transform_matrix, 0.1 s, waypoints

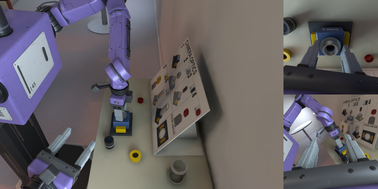R 368 -267 274, 24 97 -7, 93 -25 -26, 60. L 414 7 76, 1 0 -100, 6 100 0, 50. Camera 554 -558 749, -8 71 -70, 99 13 3
right matrix: 0.269 0.933 0.241 0.368 0.002 -0.251 0.968 -0.267 0.963 -0.259 -0.069 0.274; gripper: 0.060
left matrix: -0.998 0.056 0.007 0.414 0.056 0.998 0.002 0.007 -0.007 0.002 -1.000 0.076; gripper: 0.050

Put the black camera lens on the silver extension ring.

right matrix: 0.269 0.933 0.241 0.368 0.002 -0.251 0.968 -0.266 0.963 -0.259 -0.070 0.273
left matrix: -0.998 0.055 0.005 0.414 0.055 0.999 -0.003 0.007 -0.005 -0.003 -1.000 0.077
